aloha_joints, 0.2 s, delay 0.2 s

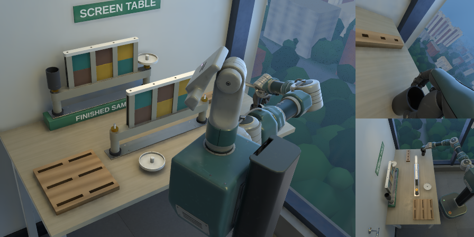R joints 76 102 -104 70 -112 37 -123, 294 -789 71, 1 -3 -100, 36 -93 3, 50, tips 15 14 124, 24 79 125, 6 80 125, -10 40 66, -22 39 60. Torso joints 639. Base. Camera -298 678 1073, 47 -67 -58, -78 -62 7
[1.330, 1.772, -1.817, 1.214, -1.959, 0.643, -2.151, 0.52, 0.015, 0.014, 0.124, 0.024, 0.079, 0.125, 0.006, 0.080, 0.125, -0.010, 0.040, 0.066, -0.022, 0.039, 0.060, 0.639, 0.000, 0.000, 0.000]

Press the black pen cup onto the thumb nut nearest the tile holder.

[1.329, 1.770, -1.820, 1.211, -1.957, 0.639, -2.151, 0.34, 0.016, 0.028, 0.122, 0.023, 0.073, 0.124, 0.006, 0.073, 0.124, -0.010, 0.040, 0.064, -0.021, 0.040, 0.058, 0.639, 0.000, 0.000, 0.000]
